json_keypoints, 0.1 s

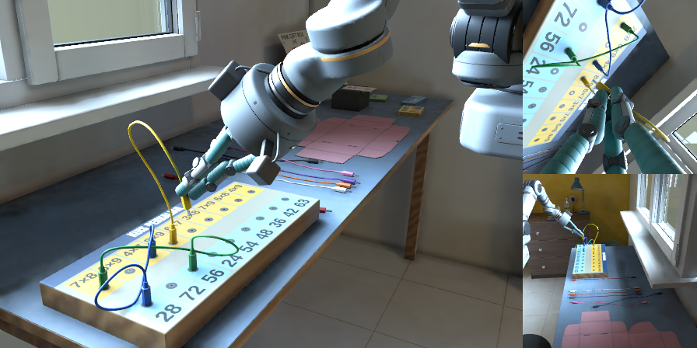R 445 523 176, 72 -1 -70, 12 99 12, 7. Camera 58 1030 430, 45 -82 -35, -88 -48 0
{"arm": {"points": [358.9, 523.2, 260.0, 443.3, 509.3, 174.8, 446.5, 535.8, 177.9]}}

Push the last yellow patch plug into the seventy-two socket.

{"arm": {"points": [349.9, 553.3, 214.4, 441.5, 544.2, 136.7, 445.7, 563.4, 142.0]}}
